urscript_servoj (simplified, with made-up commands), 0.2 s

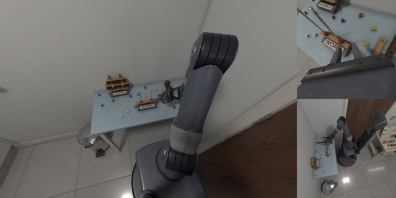R joints 29 38 113 78 44 42, 472 -57 95, 52 48 -71, 68 -73 0, 34. Torso joints 462. Base. Head -14 53. Camera 13 135 720, 59 -15 -79, -25 -97 0
servoj([0.5070, 0.6664, 1.9690, 1.3532, 0.7619, 0.7261])
rq_move(177)
set_torso([0.462])
set_base([0.000, 0.000, 0.0000])
set_head([-0.2486, 0.9179])

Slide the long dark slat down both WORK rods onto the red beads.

servoj([0.5735, 0.6777, 1.9650, 1.4312, 0.7175, 0.7278])
set_base([0.000, 0.000, 0.0002])
